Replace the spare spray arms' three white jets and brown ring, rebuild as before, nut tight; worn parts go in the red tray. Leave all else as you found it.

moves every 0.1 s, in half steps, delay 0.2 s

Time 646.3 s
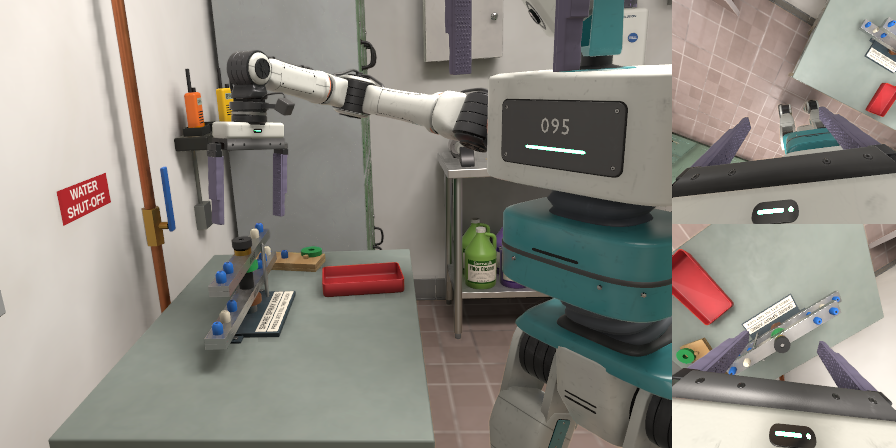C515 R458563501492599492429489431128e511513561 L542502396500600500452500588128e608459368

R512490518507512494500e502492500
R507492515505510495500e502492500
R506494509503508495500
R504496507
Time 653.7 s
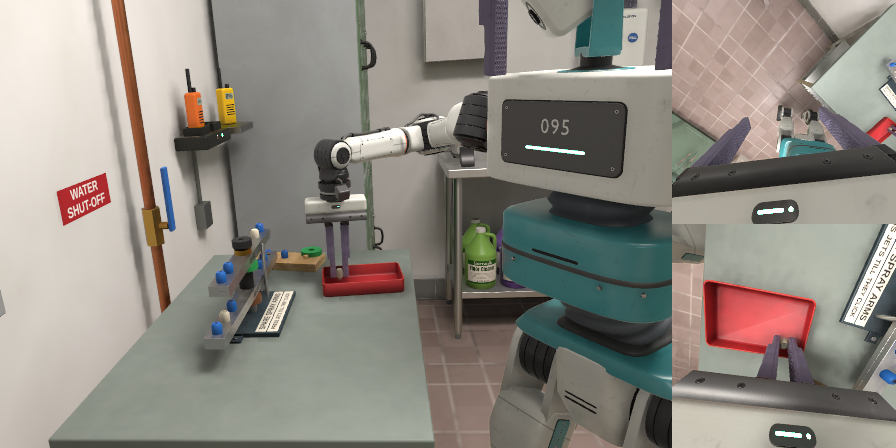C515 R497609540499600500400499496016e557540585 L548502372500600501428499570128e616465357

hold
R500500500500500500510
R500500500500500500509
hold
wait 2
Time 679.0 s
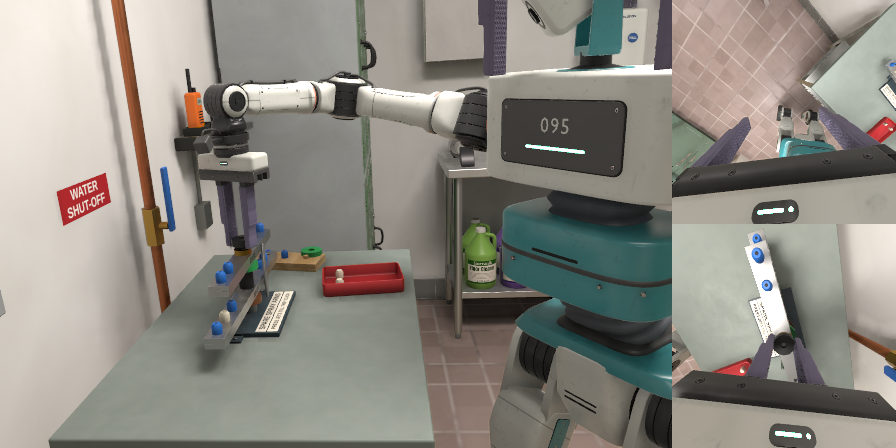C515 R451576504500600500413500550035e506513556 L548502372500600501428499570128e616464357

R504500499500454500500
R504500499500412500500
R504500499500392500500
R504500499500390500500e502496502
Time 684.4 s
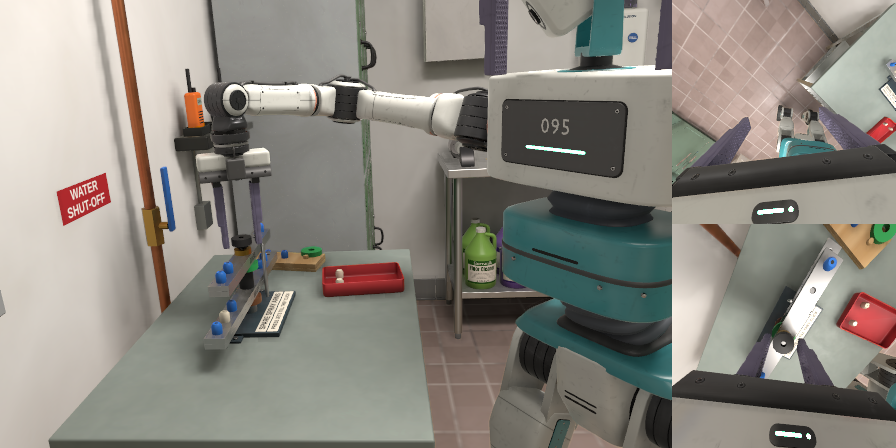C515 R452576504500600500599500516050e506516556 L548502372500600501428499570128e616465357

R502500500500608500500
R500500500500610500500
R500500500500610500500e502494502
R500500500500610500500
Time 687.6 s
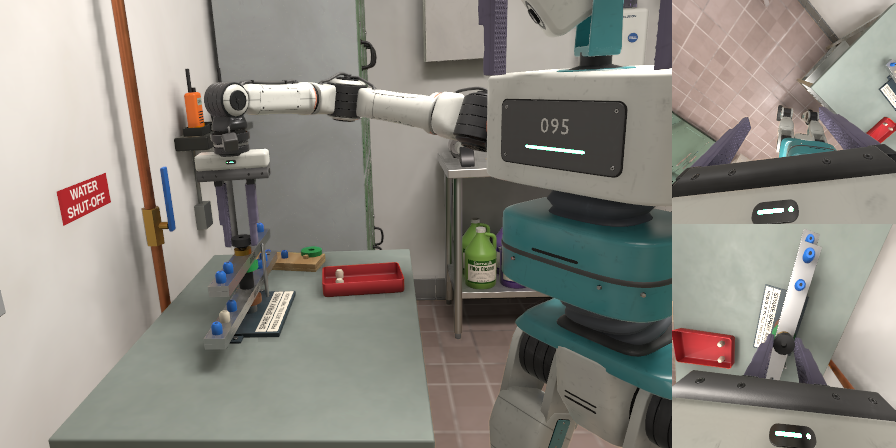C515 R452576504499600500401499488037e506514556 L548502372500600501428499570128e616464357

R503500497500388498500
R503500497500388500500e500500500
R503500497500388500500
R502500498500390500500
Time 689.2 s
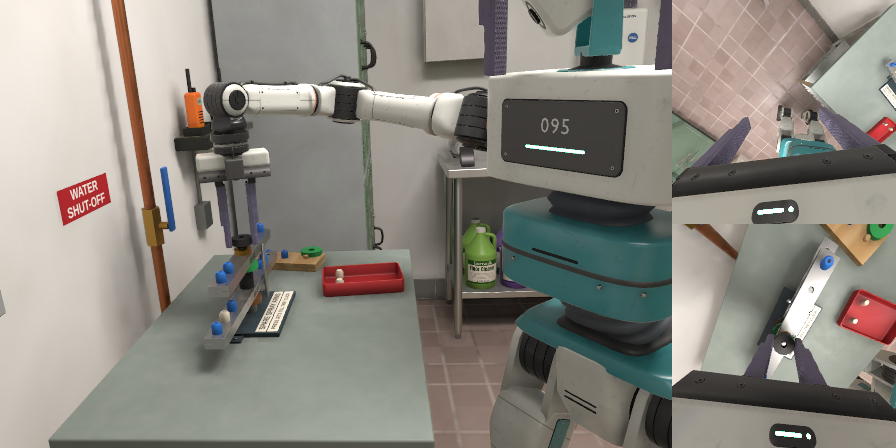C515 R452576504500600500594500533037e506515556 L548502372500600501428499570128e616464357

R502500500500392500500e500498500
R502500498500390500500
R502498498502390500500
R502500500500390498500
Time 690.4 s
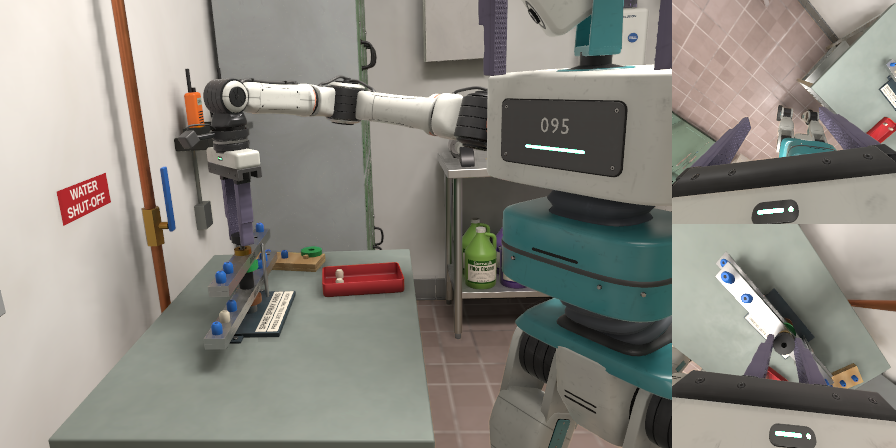C515 R452574504500600501443499582037e506516556 L548502372500600501428499570128e616464357

R502496500
R503484497500504500500
R506472492500508500500
R518474478500516500500
R527486465500526500500
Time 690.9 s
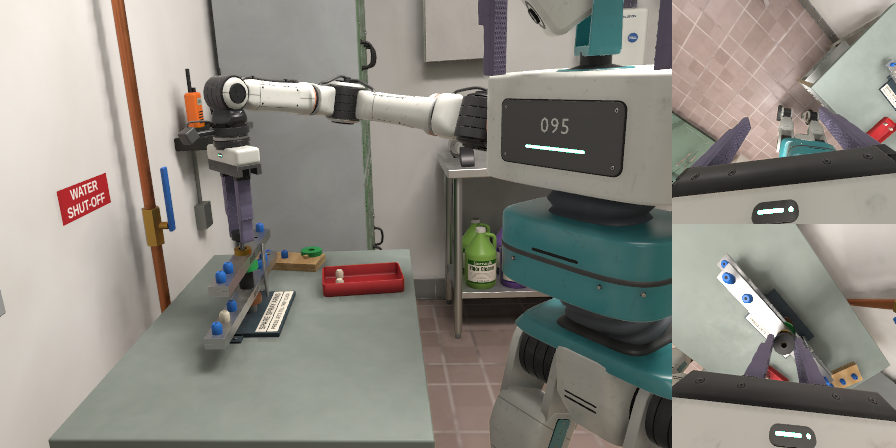C515 R452572504500600501444499583037e506516556 L548502372500600501428499570128e616464357

R537504455500532500500e499492496
R544518447500536498500e496494493
R545526447500538498500e494500491
R544532447498538500500e491502488
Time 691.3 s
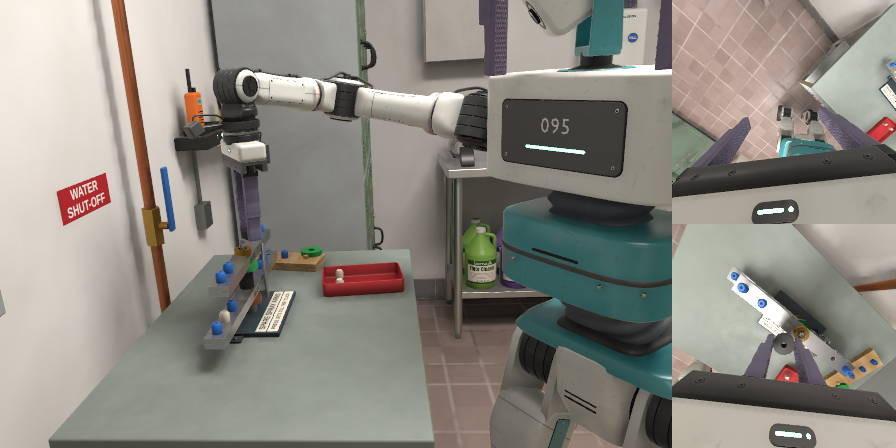C515 R459571496499600501462499593037e505514554 L548502372500600501428499570128e616464357

R542538450498538500500
R542542452500538498500
R539546454500538498500
R535548455500538500500
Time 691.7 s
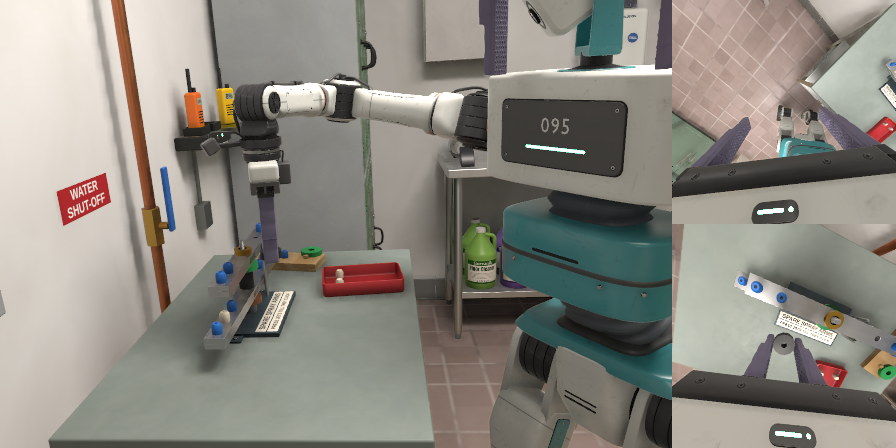C515 R469578484500600501490499600037e503514551 L548502372500600501428499570128e616464357

R534552460498538500500
R532556462498538500500
R528562467500538500500e487508478
R523564472500538500500
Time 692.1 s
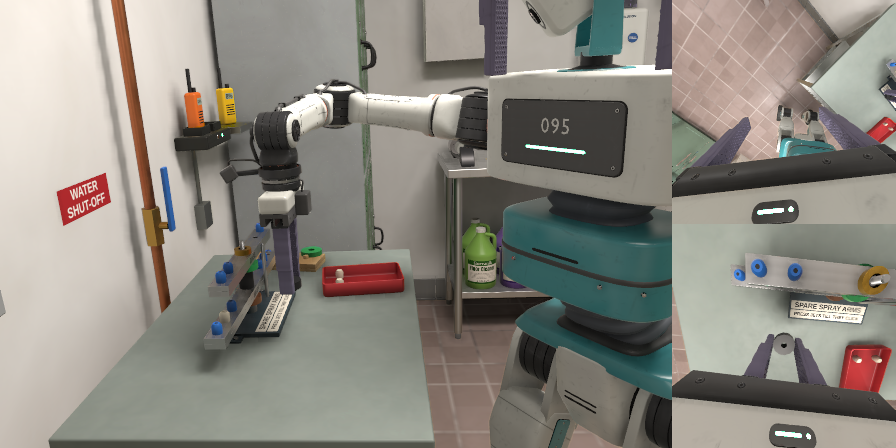C515 R476590475500600500519500598037e500516546 L548502372500600501428499570128e616464357

R514562480498536500500
R508560490498530500500
R503552495500518500500
R502540498
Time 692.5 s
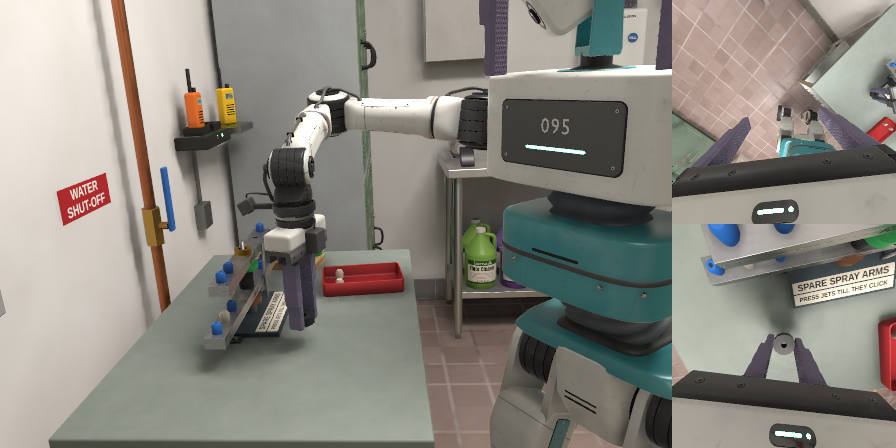C515 R481604469500600500545500589037e497520541 L548502372500600501428499570128e616464357

R500524500500502500500
R500512502
R500506500
R500502500
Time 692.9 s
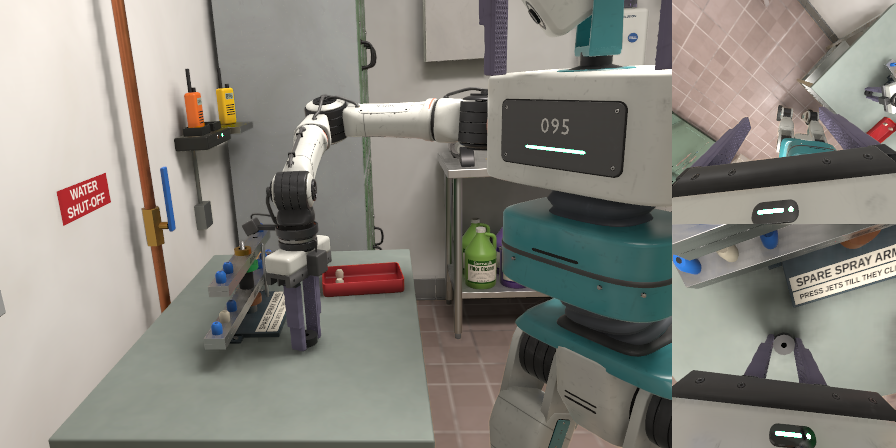C515 R481611469500600501551499586037e496523539 L548502372500600501428499570128e616464357

hold
hold
R500500500500500500510
hold
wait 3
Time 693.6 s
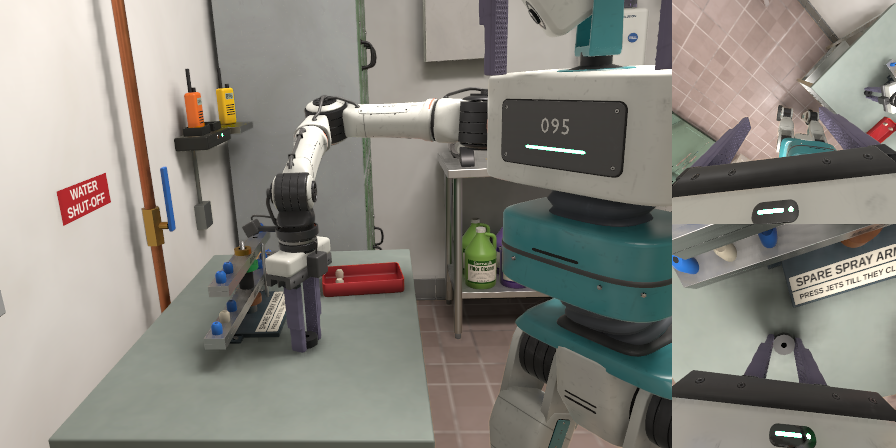C515 R481612469500600500551499586037e496524539 L548502372500600501428499570128e616464357

hold
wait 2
R500482500
R500462500500502500500
R497444503500514500500
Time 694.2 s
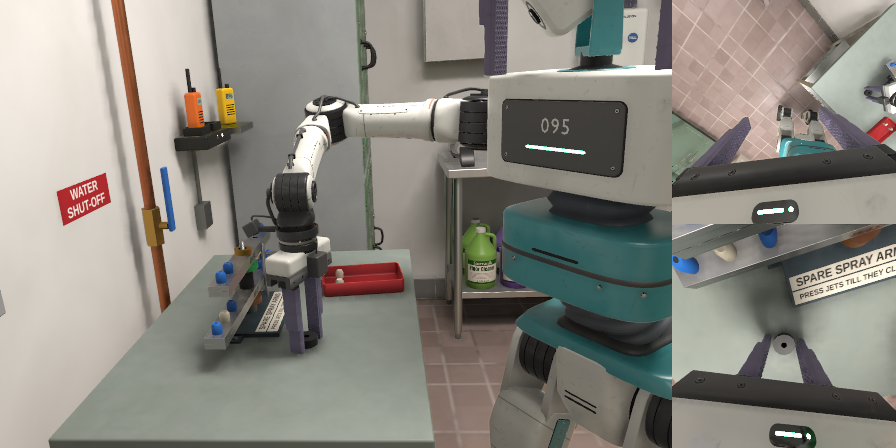C515 R481611469500600501551499586047e496524539 L548502372500600501428499570128e616464357

R494434508500526500500e507474511
R489430515500532500500e509472514
R482432522500536500513e513474520
R476436528500536500500
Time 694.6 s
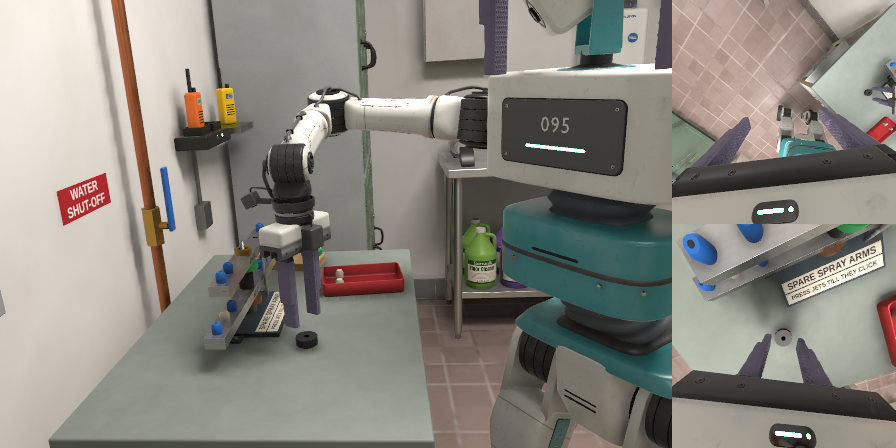C515 R480598470500600500562500579047e497520542 L548502372500600501428499570128e616464357

R472440533500536500500
R469446538500536500500
R464450543500536500500
R461454546502536500500
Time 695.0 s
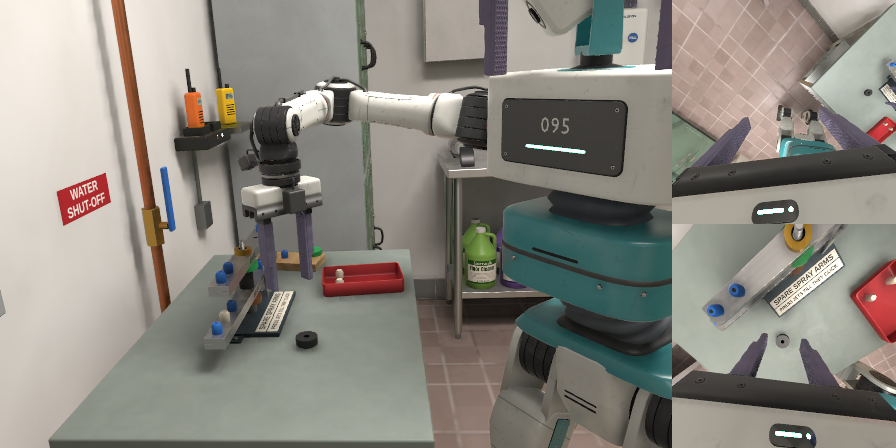C515 R475584477500600500581500559060e500515547 L548502372500600501428499570128e616464357

R460458548502536500500
R458466550500536500500
R456470553500536500500
R455478555502536500500e508490508
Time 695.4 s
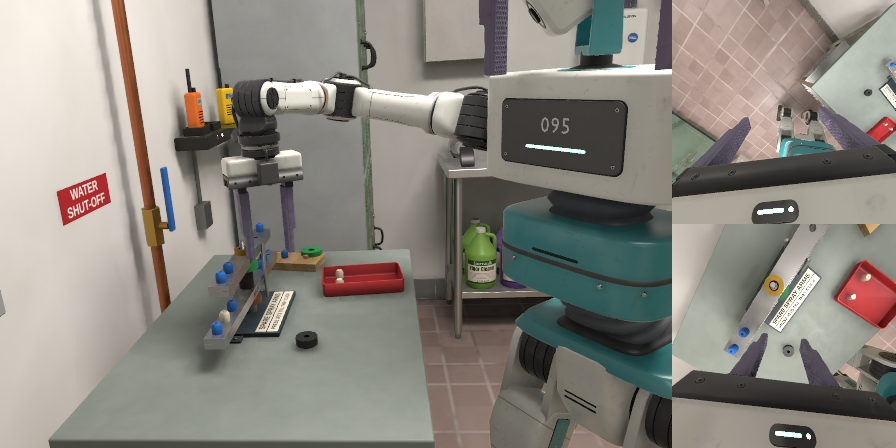C515 R466574487500600500594500534060e503514551 L548502372500600501428499570128e616464357

R453488554502536500500
R458504550500534502500
R465522545500530502500
R477538528500524500500
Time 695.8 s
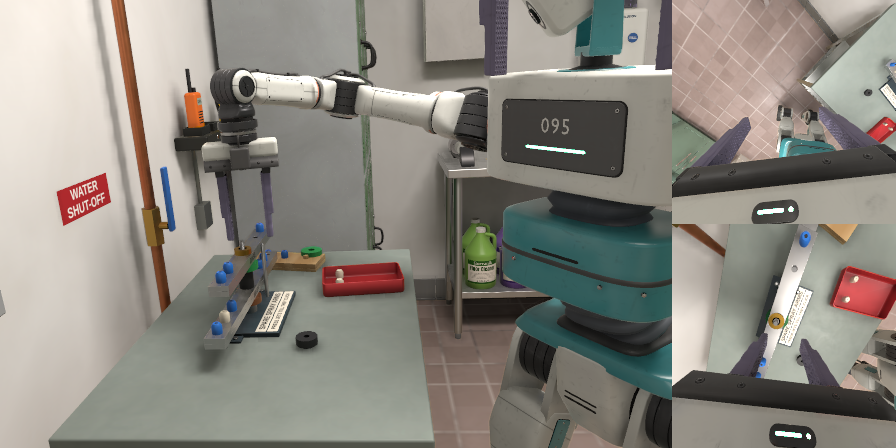C515 R456571499501600500600499507060e505513554 L548502372500600501428499570128e616464357

R490550510502516500500
R497552503
R500542500500502502500
R500526500
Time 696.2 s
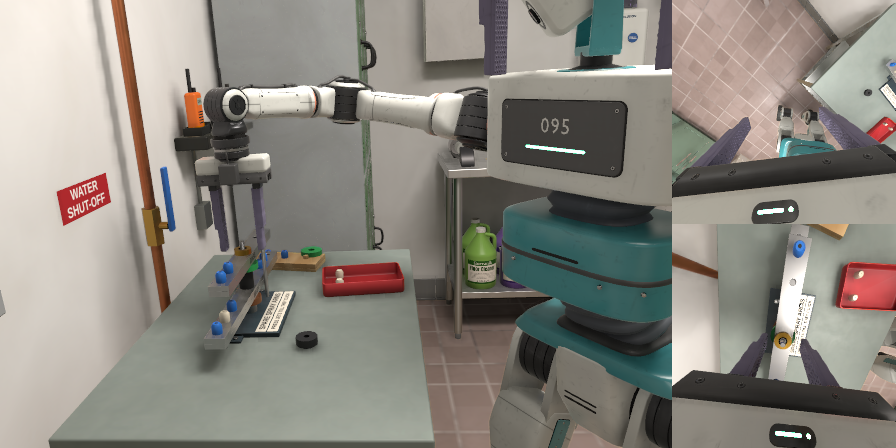C515 R452580504501600500600499491060e506516556 L548502372500600501428499570128e616464357

R500512500
hold
hold
R500500500500500500460
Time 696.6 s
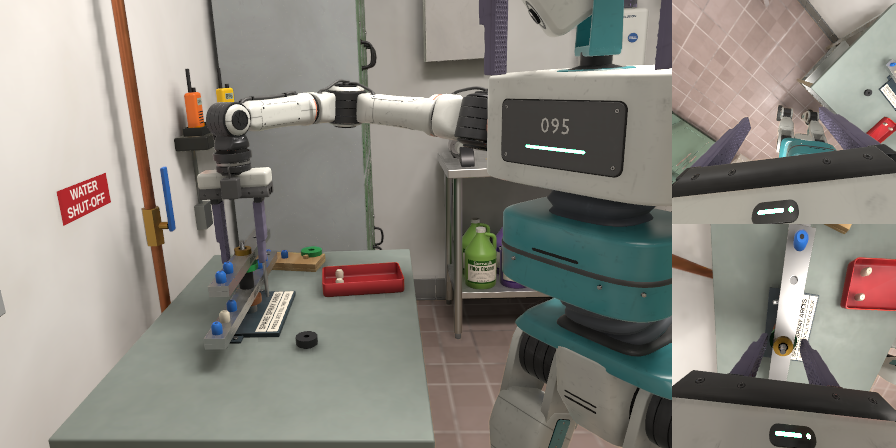C515 R452585504500600500600500490060e506518556 L548502372500600501428499570128e616464357

R500500500500500500460
R500500500500500500460
R500500500500500500460
R502500500500500500464
R502500500
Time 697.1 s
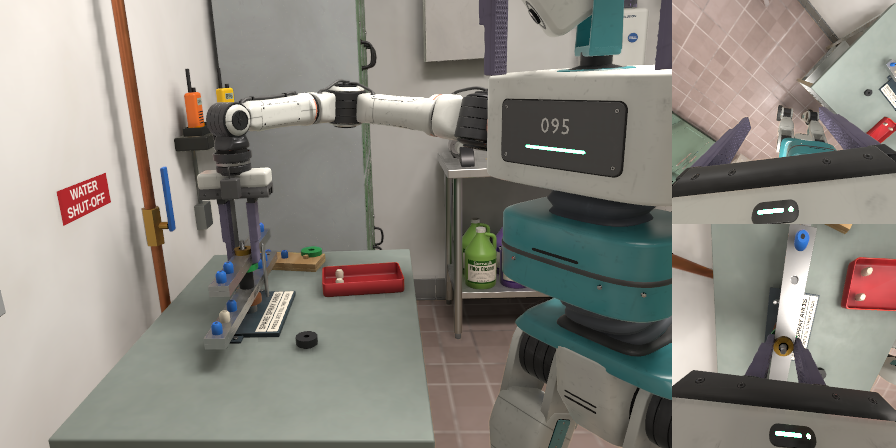C515 R452585504500600500600500490034e506518556 L548502372500600501428499570128e616464357

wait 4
R502486500
R502470500
R502446500
R504434499
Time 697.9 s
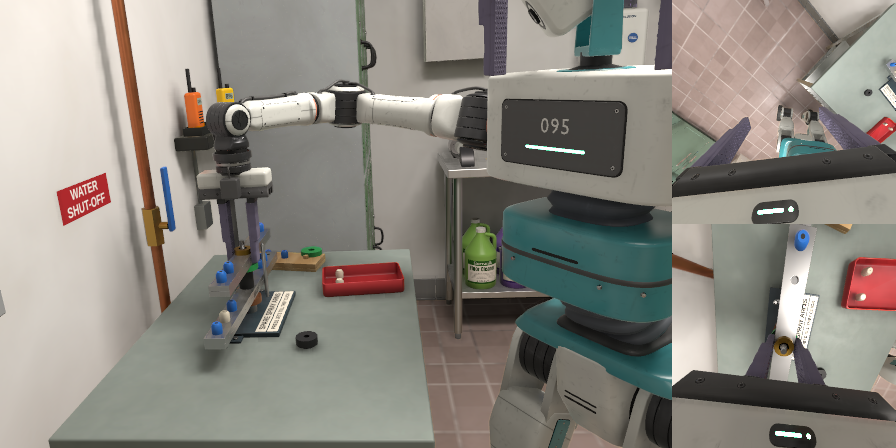C515 R452584504500600500600500490035e506518556 L548502372500600501428500570128e616464357

R511434493500496500500e501476496
R521444485500492500500
R544472470500486500500
R568500456500480500500
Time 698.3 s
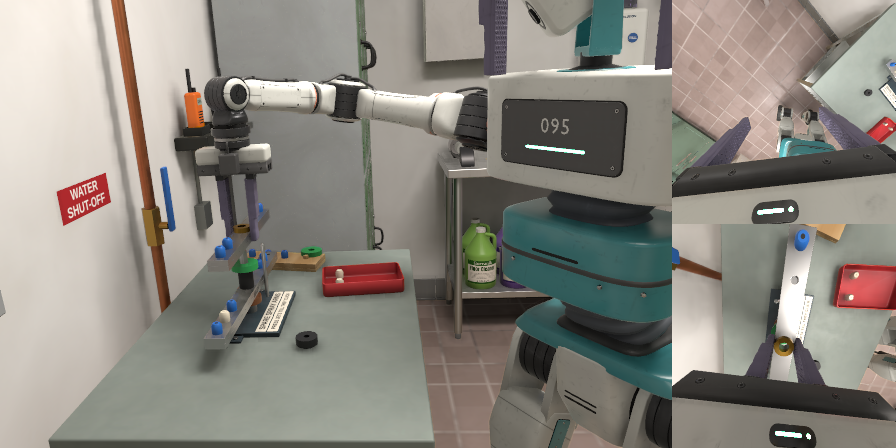C515 R453572504500600500600500491035e506514556 L548502372500600501428499570128e616464357

R581518449500478498500
R586530446500478498500
R586540446500476498500e498504498
R585544448498476498500e497500497
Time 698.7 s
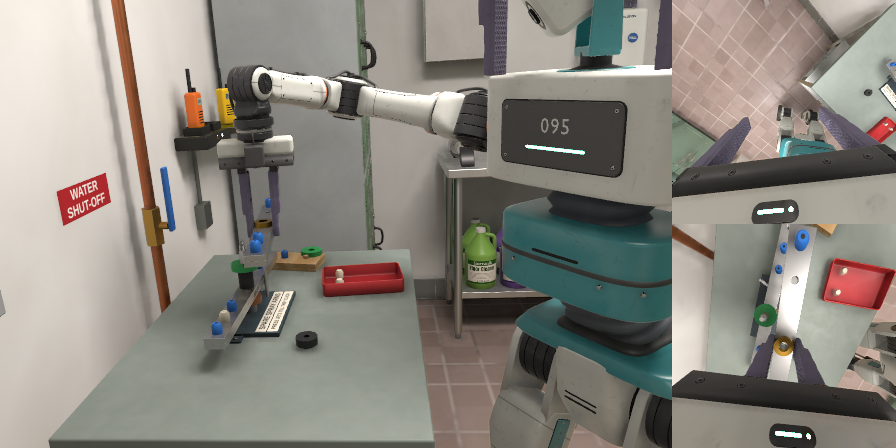C515 R466570495500600501600500505035e507514557 L548502372500600501428499570128e616464357

R581550449498476498500
R577556450500476498500
R573564453500476498500
R568568458500476500500
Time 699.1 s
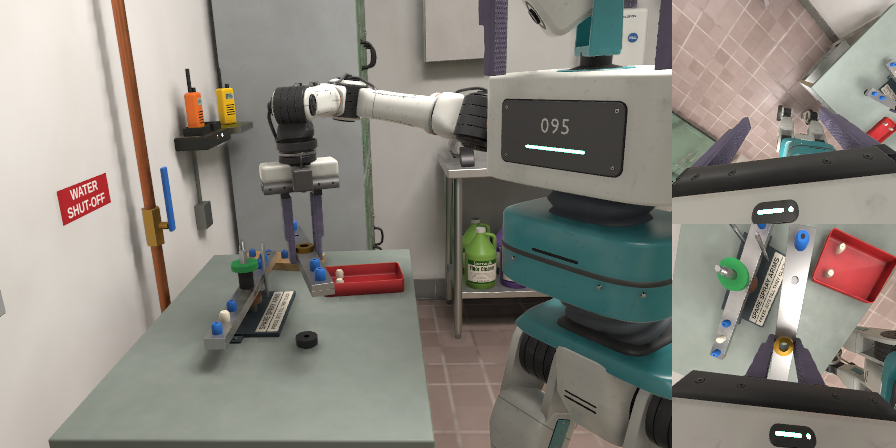C515 R485581484500600500597500523035e506515556 L548502372500600501428499570128e616464357

R558572465500478500500
R543574474498480498500e481518469
R525564484498486498500e487516480
R509550496500492500500
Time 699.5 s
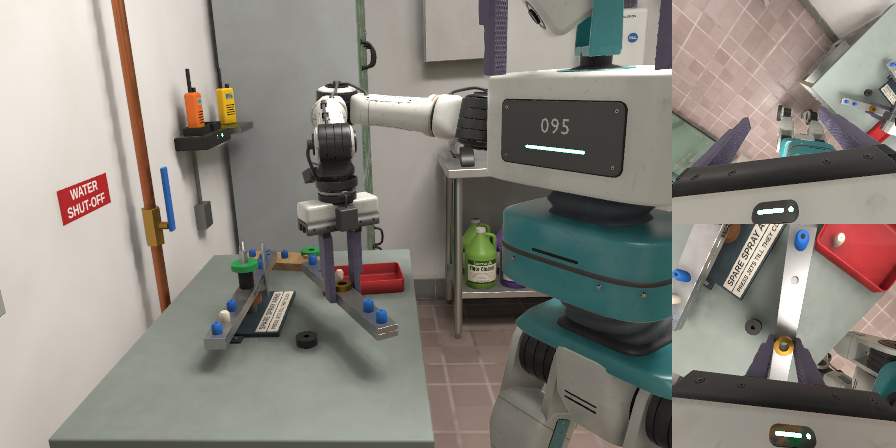C515 R499596474500600501592500540035e501518548 L548502372500600501428499570128e616464357

R502538500500496500500
R500530500
R498520500
R498512500
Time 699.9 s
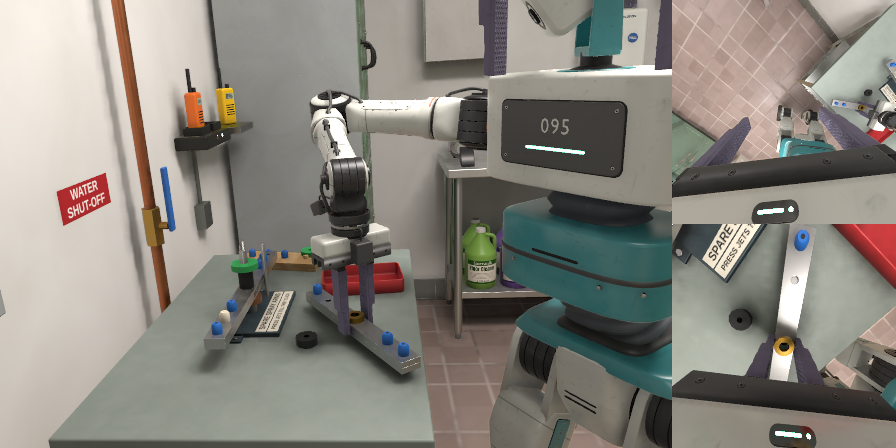C515 R503609472500600500588500547035e498522545 L548502372500600501428499570128e616465357

hold
hold
hold
R502502500500500500521
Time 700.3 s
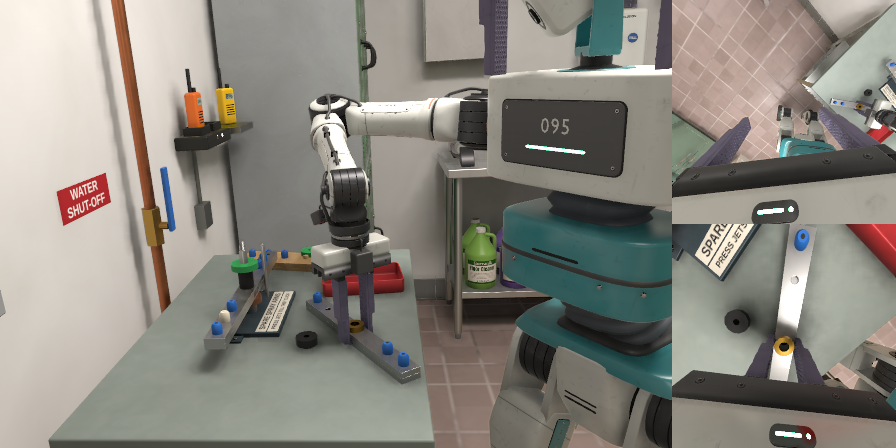C515 R502612472500600500588500547035e498523544 L548502372500600501428499570128e616464357

hold
hold
hold
hold
hold
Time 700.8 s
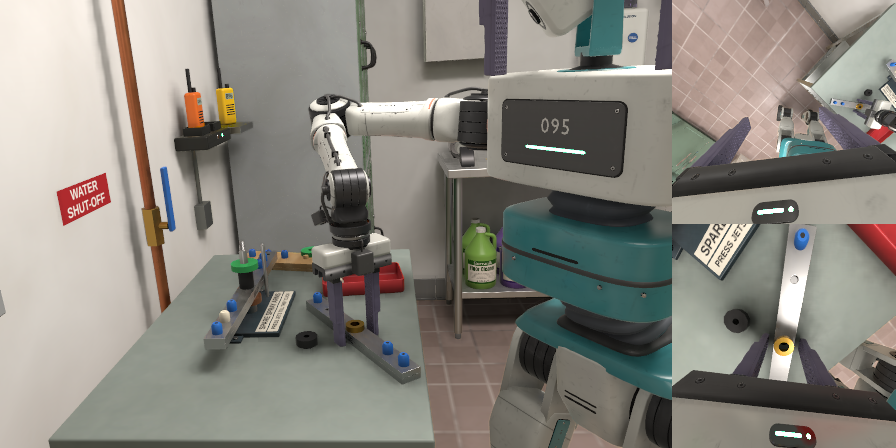C515 R503612472500600500588500547056e498523544 L548502372500600501428499570128e616464357

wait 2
R500482500
R498462500500502500500
R487442499500506500500
R473430498500512500500
R443436494500520500500e504470499
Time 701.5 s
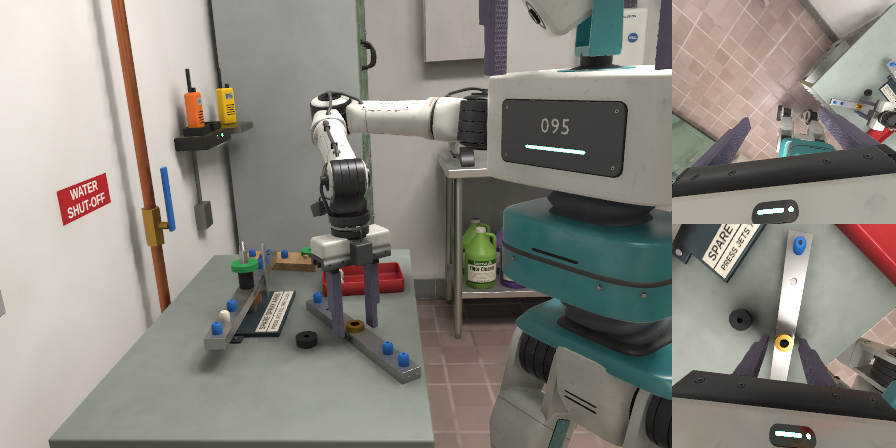C515 R502607472500600500589500546056e498522545 L548502372500600501428499570128e616464357

R416450492502528500478
R402462491502530500500
R399470490500530500500
R397480490500530500500
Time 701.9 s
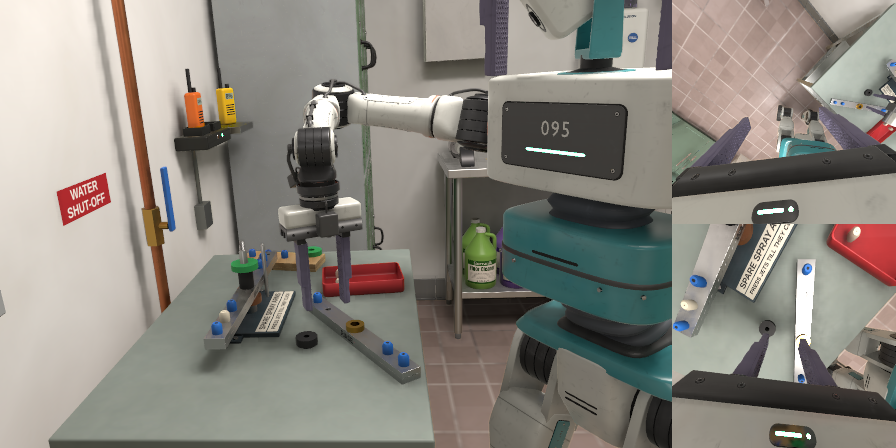C515 R488594471500600500595500530056e499516545 L548502372500600501428499570128e615465357

R395484489500530502500
R393490489500530502500e481494453
R397496490500528502500e483496451
R414510493499524504500e486502458
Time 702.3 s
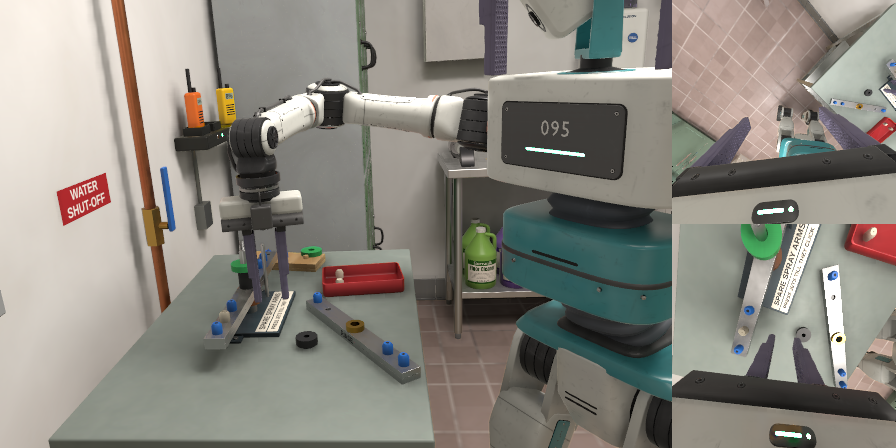C515 R465589468501600500600499507034e496516538 L548502372500600501428499570128e615465357

R438526496501518504500
R467536497500510502500
R489540498
R498528500
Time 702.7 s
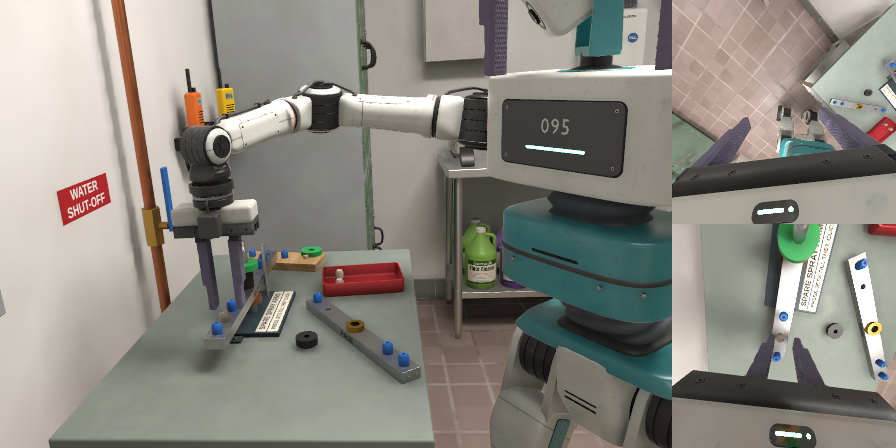C515 R449592467501600500600499491034e493516528 L548502372500600501428499570128e616465357

R500512500
R500504500
hold
hold
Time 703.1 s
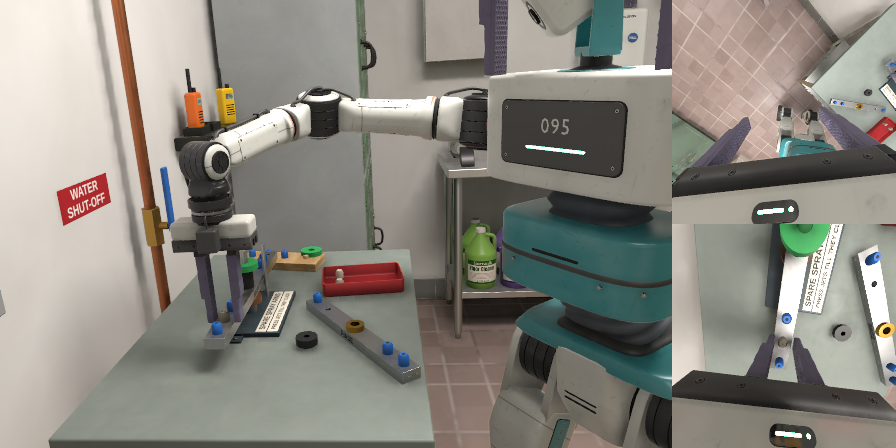C515 R448597467501600500600499491034e492519526 L548502372500600501428499570128e616465357

R500500500500500500466
hold
hold
hold
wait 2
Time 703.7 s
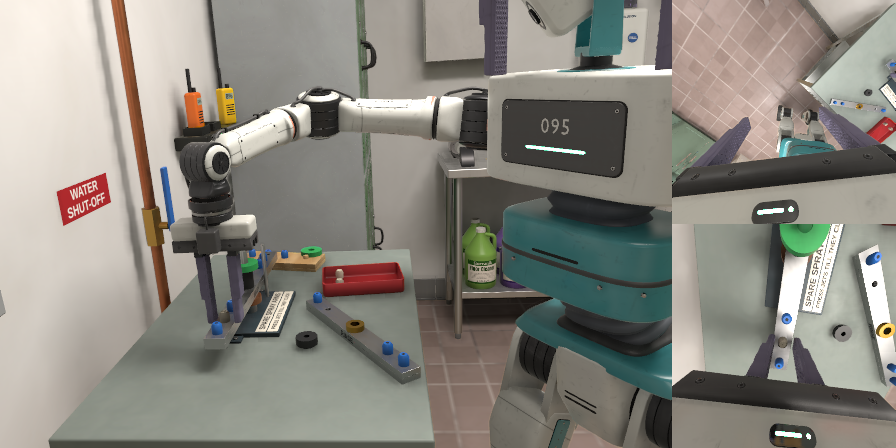C515 R448597467501600500600499491030e492519527 L548502372500600501428499570128e616465357

hold
hold
R500488500
R500476500
R500468500
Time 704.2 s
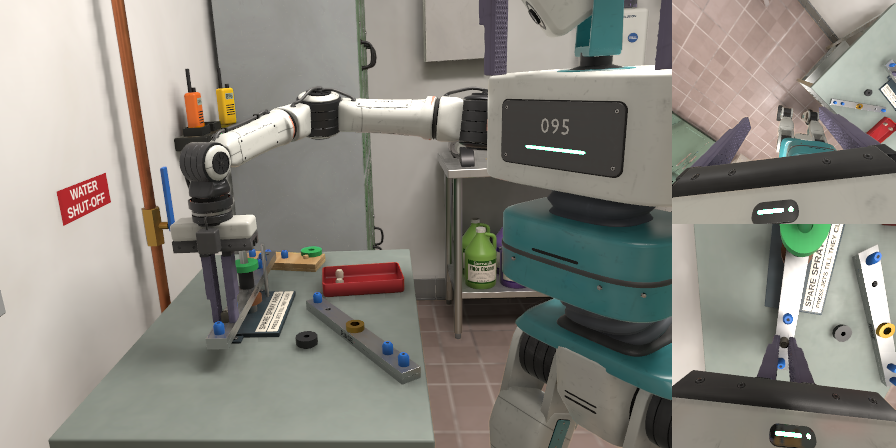C515 R448597467501600500600499491016e492519527 L548502372500600501428499570128e616465357

R500468500
R500462498
R500450498
R500446498
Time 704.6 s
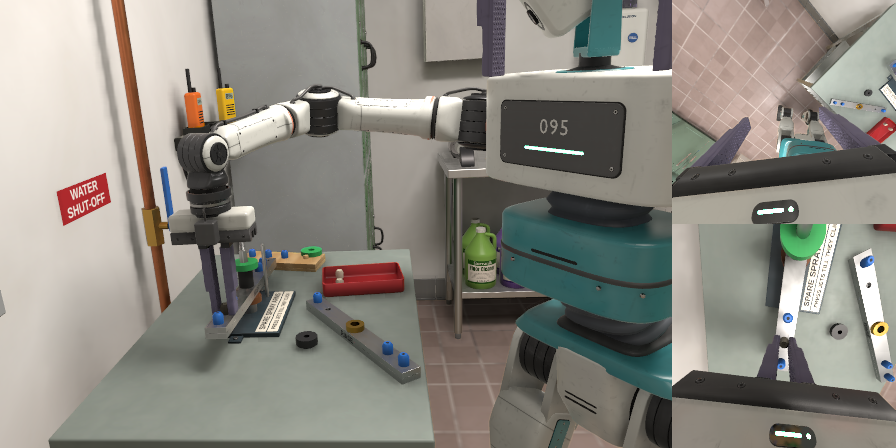C515 R448593467502600500600498491016e492518527 L547502372500600501428500570128e616465357

R502472502
R498478500e502486498
R500478500e504484501
R502486502
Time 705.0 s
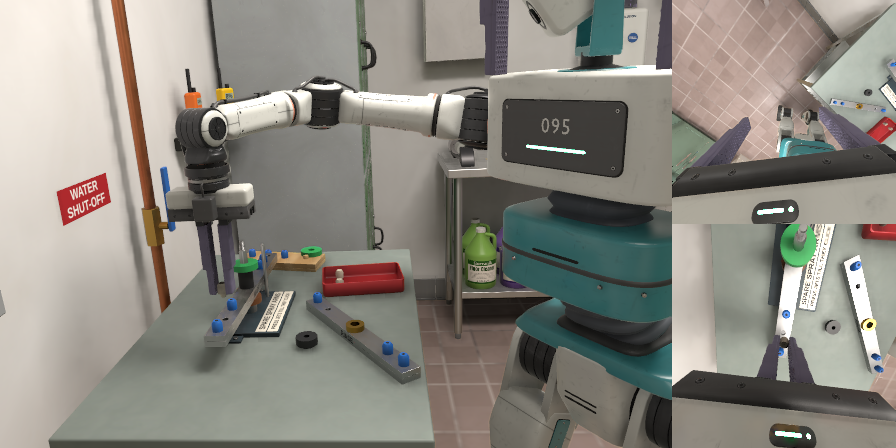C515 R448584467500600500600500491016e493514527 L548502372500600501428499570128e616464357

hold
hold
hold
hold
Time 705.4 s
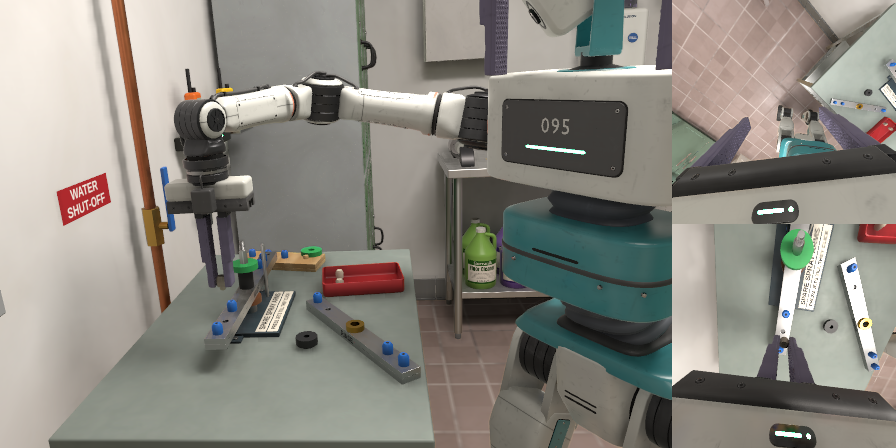C515 R448581467501600500600499491016e493512527 L548502372500600501428499570128e616464357

R508490510
R518482525
R533484546
R550492567
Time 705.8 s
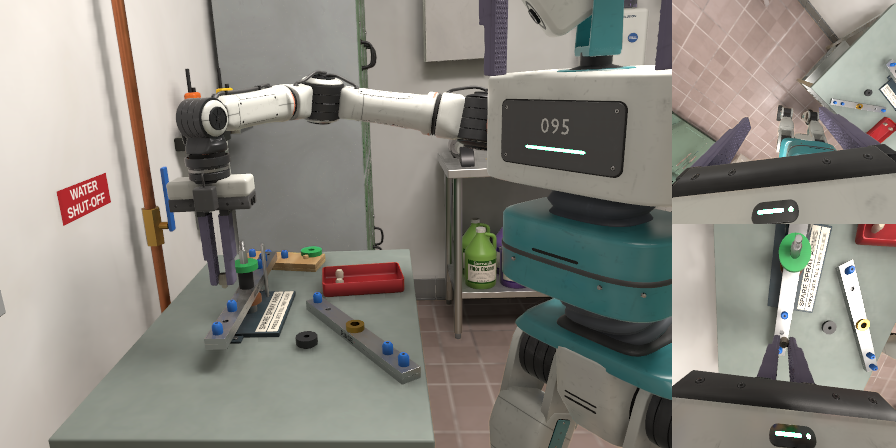C515 R449580468500600500600500491016e493512528 L548502372500600501428499570128e616464357

R559502579
R560508583
R562512583e550516585
R561516581e555520580
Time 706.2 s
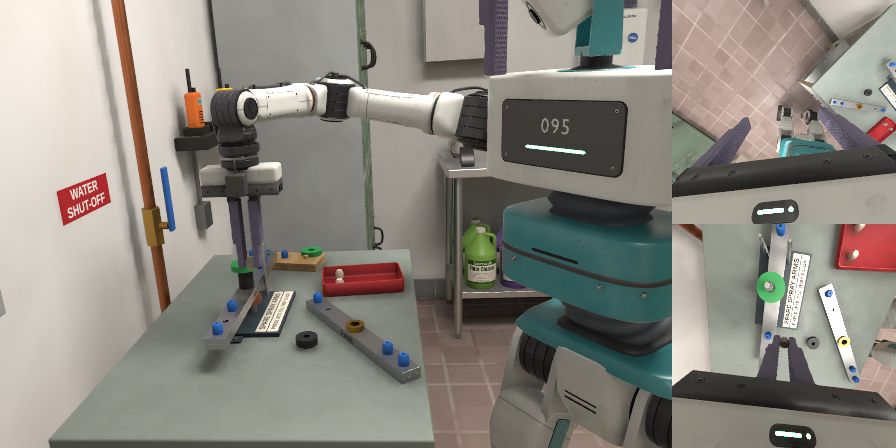C515 R460579483500600500600500491016e499513544 L548502372500600501428499570128e616465357

R561520581e560530577
R562522583e568532573
R559526581
R559530579
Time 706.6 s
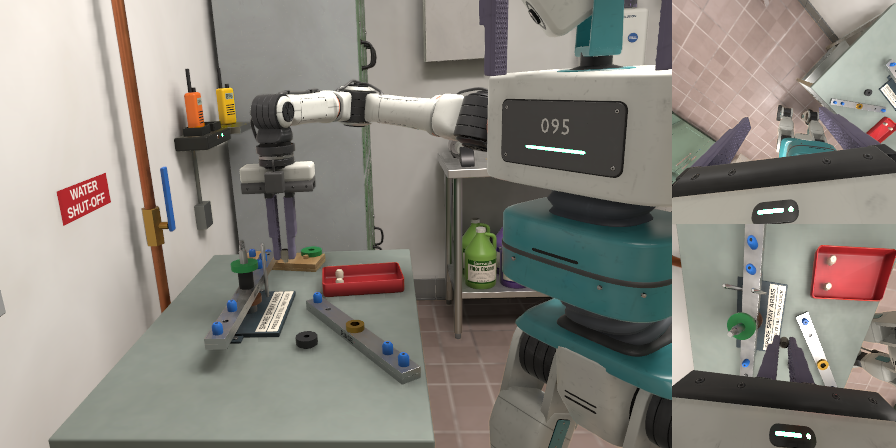C515 R474583501500600500600500491016e512518563 L548502372500600501428499570128e616465357

R559534579
R556536576
R553544574
R550552569
